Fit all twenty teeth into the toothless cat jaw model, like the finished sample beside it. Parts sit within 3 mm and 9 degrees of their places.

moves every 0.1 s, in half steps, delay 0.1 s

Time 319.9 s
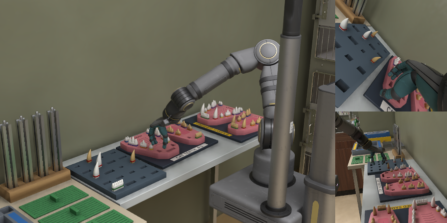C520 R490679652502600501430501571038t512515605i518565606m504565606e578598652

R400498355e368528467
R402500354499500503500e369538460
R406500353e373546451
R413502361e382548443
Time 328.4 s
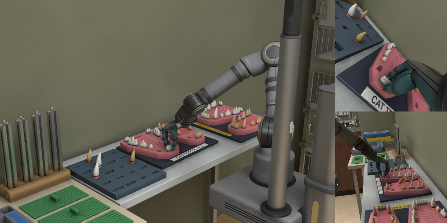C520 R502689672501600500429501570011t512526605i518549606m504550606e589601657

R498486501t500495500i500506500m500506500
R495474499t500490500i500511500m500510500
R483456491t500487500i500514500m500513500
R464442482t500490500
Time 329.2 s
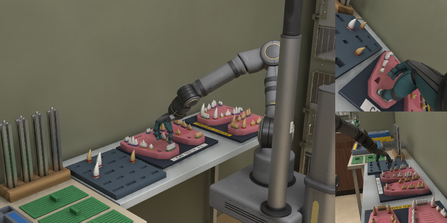C520 R494680668501600500429500571040t512513604i518566606m504566606e586600655

R378496436500502500500e381530506
R389500439e392534500
R413500453501502502500e415528496
R439500466
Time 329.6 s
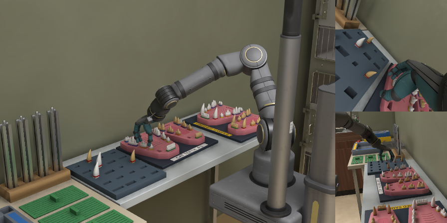C520 R476678659501600500430501571041t512513604i518566606m504566606e568604657

R466500481
hold
hold
hold
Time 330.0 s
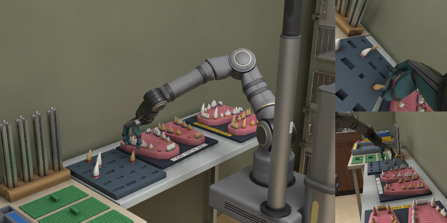C520 R468679655500600500430500572041t512513604i518566606m504566606e561607656

hold
R498524501t500503500i500496499m500496499
R498548501t500505500i500494499m500494499
R498568501i500494500
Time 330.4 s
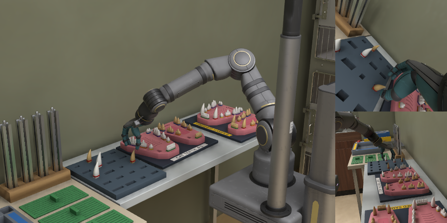C520 R468680655500600500430500572038t512514604i518564605m504564605e560607656

R500572500t500504500i500496500m500495500
R501556502t500504500i500496500m500496500
R501538502498498501500i500495500m500496500e490518510
Rt500504500i500495500m500496500e496512509
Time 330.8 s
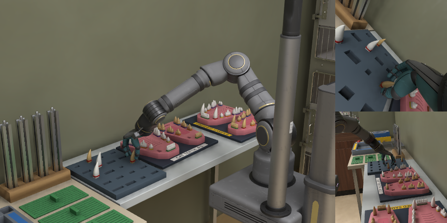C520 R468690654500600500430500572027t512519604i518558605m504558605e557610657

R501508502t500504500i500495500m500496500
R501502502500500500500t500504500i500495500m500496500
Rt500504500i500495500m500496500
Rt500504500i500495500m500496500
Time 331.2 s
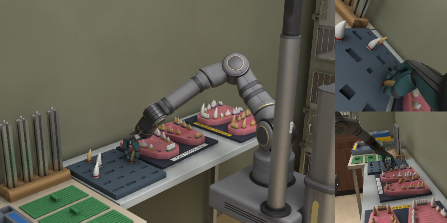C520 R468692655500600500430500571017t512523604i518552605m504553605e556611658

Rt500504500i500495500m500496500
Rt500504500i500495500m500496500
Rt501500500i500497500m500496500
Rt500499500i500500499m500496500
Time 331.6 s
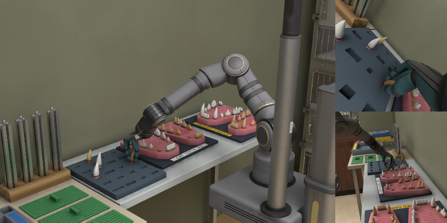C520 R468692655500600500430500571010t512526605i518548606m504549605e556611658

R500498500m500495500
R501486502t500504499i500497499m500501500
R504470502500498500500t501509498i499494499m500500499
R514444513500488500500t500507498i499495499m500501499
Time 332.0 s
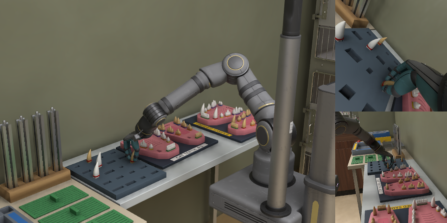C520 R468691655500600500430500571010t513525605i518547605m504547606e556611658

R527424523500476500500m500499499e567468505
R548424544500460500500t500505499e598472517
R567440561500446500500t501505499
R582462575500438500500
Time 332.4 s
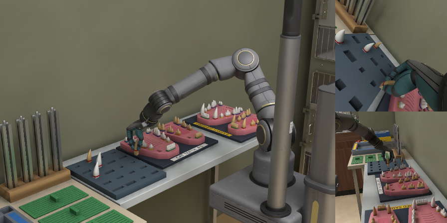C520 R472681658500600500421500562009t512526604i517547605m503548605e564607659

R592480583500434500500t501506499i500495499e640538555
R597490587500432500500t501507498m500498499
R599494591501430502500i500494498
R600496593501430502500
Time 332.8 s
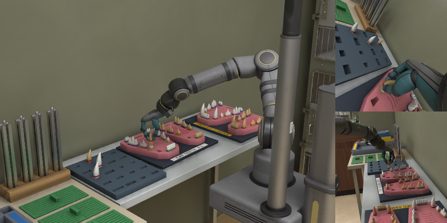C520 R486678670501600500405501532008t512526604i518547606m503548605e585610666

R600498593501430502500e608624546
R599498591500428500500e585626536
R599500591500428500500
R598500589500428500500
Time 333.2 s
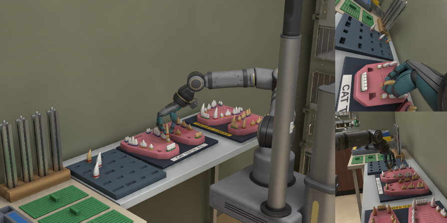C520 R501677684500600500400500496008t512526604i518546605m503547605e602627673

R599502588500428500500
R599500588500428500500
R597502587500430500500e489550513
R591510582500430500500
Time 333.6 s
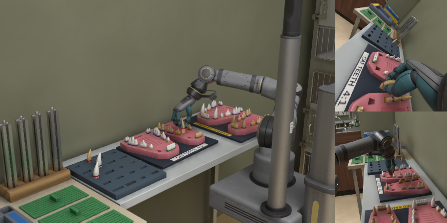C520 R516677697500600500408499461008t512526604i518546605m503547605e608641676

R581522573500434500500
R563530558501446497500
R545532541501460497500
R526526524501476497500
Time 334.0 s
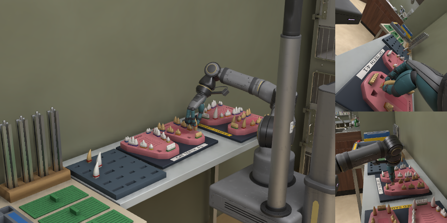C520 R528680708499600499425498433008t512526604i518546605m503547605e604646678

Rt502506499m500499500
R505506504502494499500t502505499i499496498
hold
hold
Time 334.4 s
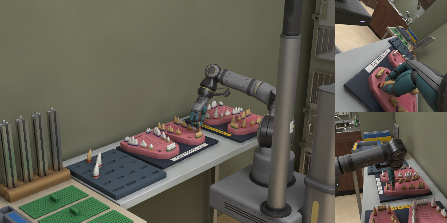C520 R530683710499600499431499428008t513526604i518546605m503547605e602648678

hold
R500500500499500498500
R497500499495506499500
R497502499492510498500
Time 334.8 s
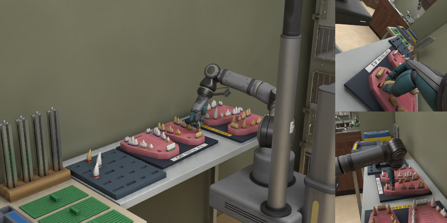C520 R530683710500600500431500427009t513526604i517546605m503547605e602647679

R497506499493510500500
R497510499
R498514501
R500514500
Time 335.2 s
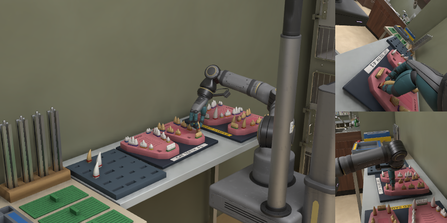C520 R530684710500600496428497431009t513526604i517546605m503547605e602648679

R500516500
R500514500
R500514500
R500514500
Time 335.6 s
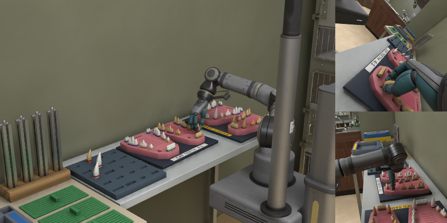C520 R530686710500600496428497431009t513526604i517546605m503547605e602649679

R500514500
R500514500
hold
Rt500505499
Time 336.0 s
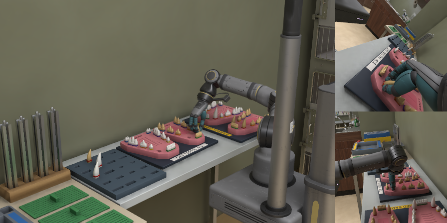C520 R530688710500600496428497431009t513526604i517546605m503547605e602650679

hold
hold
hold
Rt500504499i500497499m501500500
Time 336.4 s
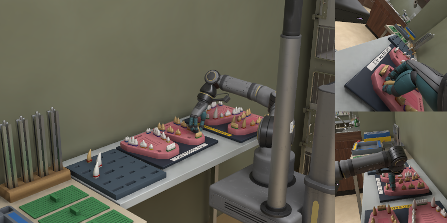C520 R530689710500600496428497431009t512526605i517546605m503547605e603650679

R500498500t500501500i500499500m501500500
Rt500499500i500501500m500501500
Rt500498500i500501500m499501500
R498496501t500498500i500502500m499502500
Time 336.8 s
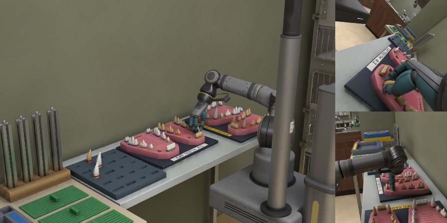C520 R530689710500600496428497431011t512524605i518547605m504548605e603650678

R498494501t500497500i500503500m500503500
R498486501t500495500i500508500m500508500e495502503
R500474500t501490500i500513500m500513500
R500452500t501489500i500515500m500515500
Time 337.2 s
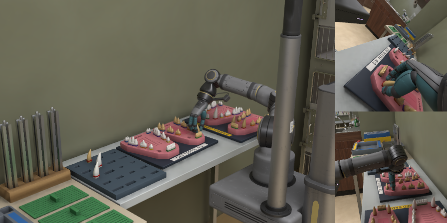C520 R530687710500600496428497431019t512521605i518552605m503553605e602650679

R499436498t501493500
R490438494500506500500
R474454487500514500500i500503500
R449474472500528500500
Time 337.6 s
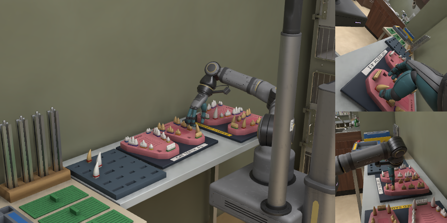C520 R529679710500600496427497432041t513512605i518565605m503566605e602647679

R419488456500542500500
R392496440500552500500e496484498
R372498431500558500500e484480500
R361500423500560500500e469470502
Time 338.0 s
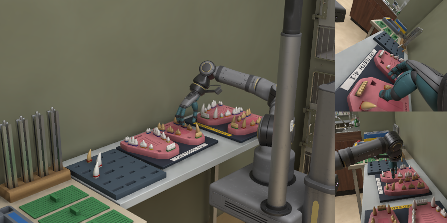C520 R517677704500600497414498448041t513512605i518566605m503566605e602644678

R354498418500562500500e454454501
R353500416500562500500e439440498
R353500416503564501500e422430492
R353500416503564501500
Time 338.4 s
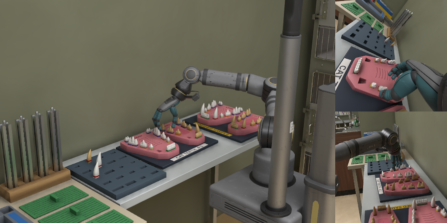C520 R496677692501600497402500478041t513512605i518566605m503566605e596638678

R351498417503562501500
R351498417501562502500
R351498417501562502500e358430446
R351496417502564503500e351448434
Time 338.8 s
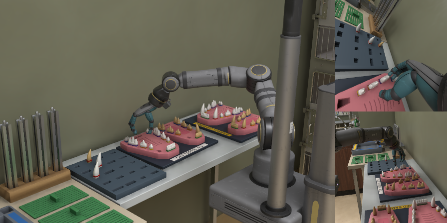C520 R473677680501600498401501510041t513512605i518566605m503566605e580626675

R351496417504564502500e342470422
R349494418504564502500e338492411
R352494419504564502500e336518400
R362498425503562501500
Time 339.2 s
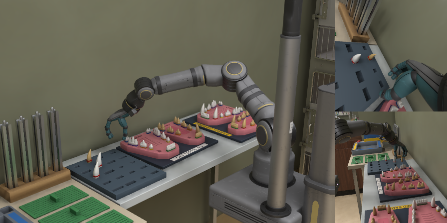C520 R451677668501600498409501542041t513512605i518566605m503566605e557620665

R377502430503558501500
R405506447503548501500
R433508460504536500500
R462506478503524501500
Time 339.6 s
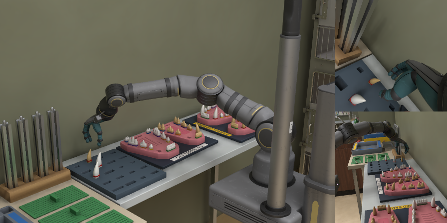C520 R432678658500600498425501566041t513512605i518566605m503566605e534627649

R482502489503512501500
R494500497
hold
hold
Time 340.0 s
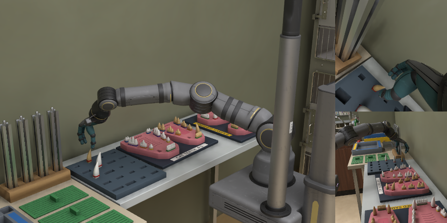C520 R429678656500600500430500572041t513512605i518566605m503566605e528631641

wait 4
R504498502
hold
hold
hold
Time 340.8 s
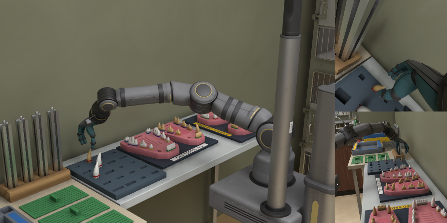C520 R429679656500600500430500571041t513512605i518566605m503566605e528631641

hold
R503524501t500506500i500495500m500495500
R502550499
R503570501t500506500i500495500m500495500
R502572499t500505500i500495500m500495500
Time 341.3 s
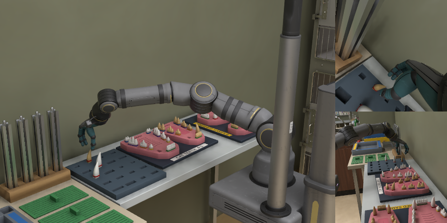C520 R429681656500600500430500572035t513516605i518563605m503563605e528632642

R501556502t500505500i500495500m500495500
R500538500t500505500i500495500m500495500
Rt500505500i500495500m500495500
Rt500505500i500495500m500495500
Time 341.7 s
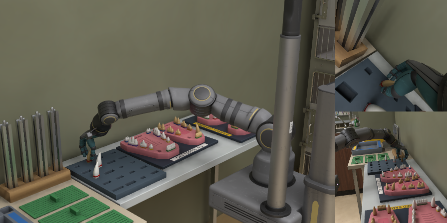C520 R429691656500600500430500572024t513521605i518557605m503557605e528634643

Rt500505500i500495500m500495500
Rt500505500i500495500m500495500
Rt499505500i500495500m500495500
Rt499506500i500495500m500495500
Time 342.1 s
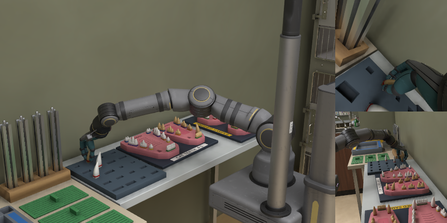C520 R429692656500600500430500571012t513527605i518552605m503551605e527635643

Rt500501500i500499500m500495500
Rt501505498i500497499m500499499
R503498501t501510497i500495498m500499499
R504486502
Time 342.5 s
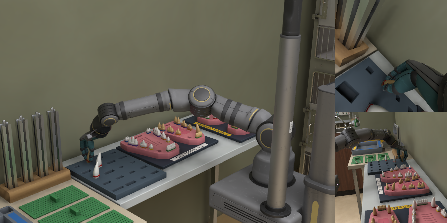C520 R429692656500600500430500571009t513527605i518550606m503548606e527635643

R506468503500498500500i499494498m500497499
R520440511500488500500i499494498e525466527
R540418521500476500500t500507498
R570406538500460500500t500506498i500495499
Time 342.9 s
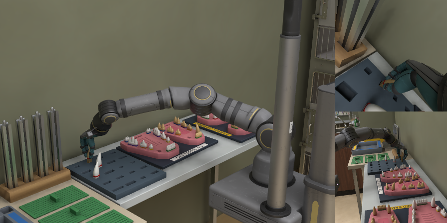C520 R430688656500600500429500571008t513529605i518550606m503549606e528633644

R598406550500448500500
R623428561500438500500t500507498e646426601
R637454566499432498500t500508498e657452601
R647476570499430498500t501509498i499494498e662482596
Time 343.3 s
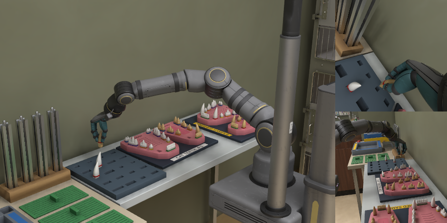C520 R442675662500600500415500552008t513528605i518549606m503549606e544621656

R648488572499430498500e660508585
R648494572500430500500e655534577
R649496574498430501500e649554566
R647496575498430501500e639572556
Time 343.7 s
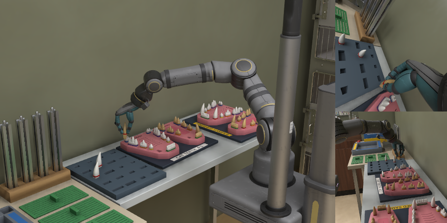C520 R463672673501600500402501519008t513529605i517549606m503549606e568619670

R647496575498430501500e624580544
R647496575498428501500e608582530
R649498574498428501500e594580519
R649504574498428501500e576572512
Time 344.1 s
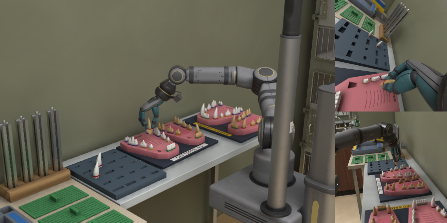C520 R485672684500600501401500483008t513529605i517549606m503549606e588630677

R646512573498430501500e561564506
R636534567497430499500e543558503
R623554561497434499500e532560503
R596562546499444498500
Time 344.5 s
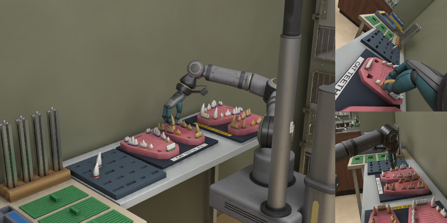C520 R507673694500600501414500449008t513529605i517549606m503549606e599640678

R568556534499458498500
R541538518
Rt500508498i500495498
R509508504t500506498
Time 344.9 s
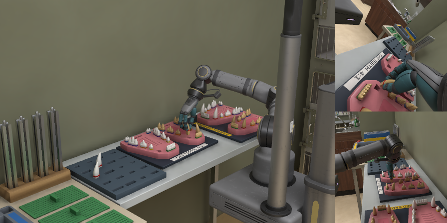C520 R520682700500600500430500429008t513529605i517549606m503549606e601647679

R502502503500498500500
Rt500507498
R500500500i500496499
hold
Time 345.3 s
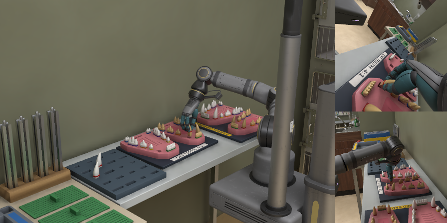C520 R521683701500600500431500428008t513528605i518549606m503549605e601647679

R500504500499498503500
R500508500
R499512503
R500514500
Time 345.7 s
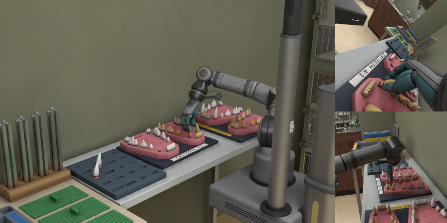C520 R521683701499600500432499427008t513528605i518549606m503549606e601647679

R500514500i499495498
R500514500
R500514500
R501514502t501508498
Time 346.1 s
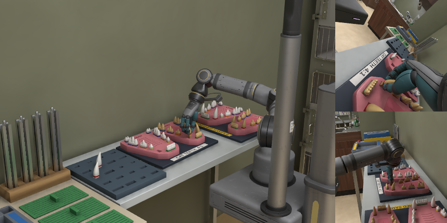C520 R521685701499600500432499427008t513528605i518549606m503549606e601648679

R501514502
R501512502
R500512500
R500512500
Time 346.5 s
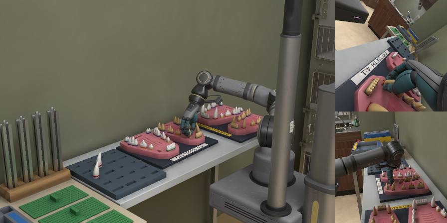C520 R521688701499600500432499427008t513529605i518549606m503549606e601649679

R500510500
hold
hold
R500500500t500508497i500494498
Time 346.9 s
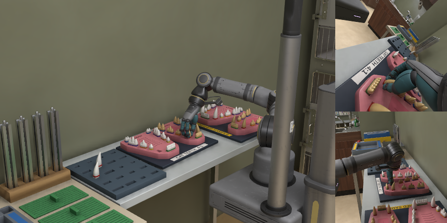C520 R521689701499600500432499427008t513529605i518549606m503549605e602650679

Rt500509497
hold
Rm501497498
hold
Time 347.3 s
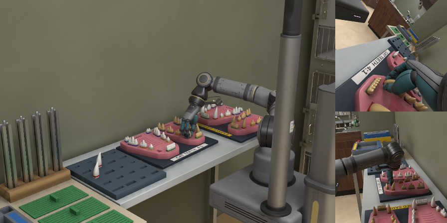C520 R521689701499600500432499427008t513529605i518549605m503549605e602650679

hold
R499498503t500506498i499496499m500497499
Rt500502500i500499500m500499500
R499496503t500499500i500501500m500501500
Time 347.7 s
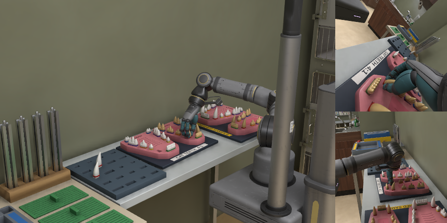C520 R521689701499600500432499427008t513529605i518550606m504549605e602650679

Rt500499500i500501500m500501500
R500494500t500498500i500502500m500502500
R500494500t500498500i500502500m500503500
R500486500t500495500i500505500m500506500
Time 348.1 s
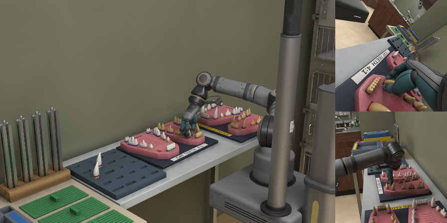C520 R521688701499600500432499427012t513527605i518551606m504551605e601649679

R500474500t500490499i500510499m500511500
R500452500t500486499i500514499m500514500
R499434498i500511500
R492438493498506501500t500493500
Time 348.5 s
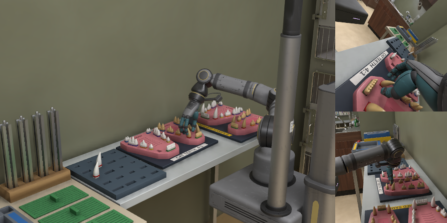C520 R521684701499600500432499427034t513516604i518562605m504563605e601648679

R478454485498516501500
R452474468498532501500e507488496
R425488451500548500500
R401496432500560500500
